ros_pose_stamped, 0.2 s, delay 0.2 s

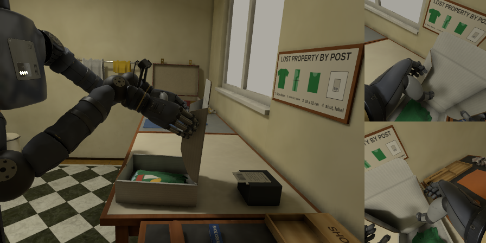R 601 -54 272, 55 60 -57, 74 -68 0, 60, tips 15 10 124, 21 88 125, 4 84 125, -12 84 121, -28 87 109. L 596 97 272, 58 -58 -57, -71 -70 0, 57, tips 15 -11 124, 21 -81 125, 4 -83 126, -13 -84 121, -28 -85 109. Base. Camera 557 -754 442, 5 97 -23, 100 -4 5
right_pose: {position: {x: 0.6013, y: -0.0545, z: 0.2723}, orientation: {x: -0.813, y: -0.355, z: -0.422, w: 0.187}}
right_gripper: {position: 0.0603}
right_thumb: {thumb_x: 0.0152, thumb_y: 0.0103, thumb_z: 0.1241}
right_index: {index_x: 0.0212, index_y: 0.0876, index_z: 0.1250}
right_middle: {middle_x: 0.0040, middle_y: 0.0836, middle_z: 0.1252}
right_ring: {ring_x: -0.0124, ring_y: 0.0845, ring_z: 0.1214}
right_little: {little_x: -0.0278, little_y: 0.0869, little_z: 0.1093}
left_pose: {position: {x: 0.5957, y: 0.0966, z: 0.2717}, orientation: {x: 0.819, y: -0.341, z: 0.426, w: 0.177}}
left_gripper: {position: 0.0566}
left_thumb: {thumb_x: 0.0148, thumb_y: -0.0107, thumb_z: 0.1244}
left_index: {index_x: 0.0208, index_y: -0.0814, index_z: 0.1254}
left_middle: {middle_x: 0.0038, middle_y: -0.0831, middle_z: 0.1256}
left_ring: {ring_x: -0.0128, ring_y: -0.0838, ring_z: 0.1212}
left_little: {little_x: -0.0276, little_y: -0.0851, little_z: 0.1092}
base: {forward: 0.0000, left: 0.0000, turn_left: 0.000}

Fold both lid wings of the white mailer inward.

right_pose: {position: {x: 0.5967, y: -0.0522, z: 0.2711}, orientation: {x: -0.806, y: -0.373, z: -0.418, w: 0.193}}
right_gripper: {position: 0.0691}
right_thumb: {thumb_x: 0.0151, thumb_y: 0.0030, thumb_z: 0.1242}
right_index: {index_x: 0.0217, index_y: 0.0891, index_z: 0.1254}
right_middle: {middle_x: 0.0040, middle_y: 0.0910, middle_z: 0.1252}
right_ring: {ring_x: -0.0124, ring_y: 0.0918, ring_z: 0.1214}
right_little: {little_x: -0.0277, little_y: 0.0925, little_z: 0.1082}
left_pose: {position: {x: 0.5912, y: 0.0944, z: 0.2705}, orientation: {x: 0.812, y: -0.359, z: 0.422, w: 0.186}}
left_gripper: {position: 0.0686}
left_thumb: {thumb_x: 0.0147, thumb_y: -0.0028, thumb_z: 0.1244}
left_index: {index_x: 0.0215, index_y: -0.0894, index_z: 0.1254}
left_middle: {middle_x: 0.0037, middle_y: -0.0910, middle_z: 0.1256}
left_ring: {ring_x: -0.0128, ring_y: -0.0917, ring_z: 0.1213}
left_little: {little_x: -0.0274, little_y: -0.0901, little_z: 0.1092}
base: {forward: 0.0000, left: 0.0000, turn_left: 0.001}
